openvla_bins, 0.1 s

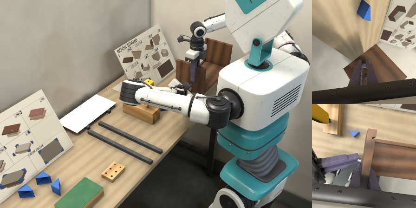R 191 -131 1775, 0 81 59, 56 -49 67, 16. L 159 -81 1785, 27 -15 95, -71 -69 10, 13. Base. Camera 1947, 0 -81 -59

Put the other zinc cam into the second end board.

128 128 128 128 128 128 0 129 128 129 128 128 128 1 128 128 128
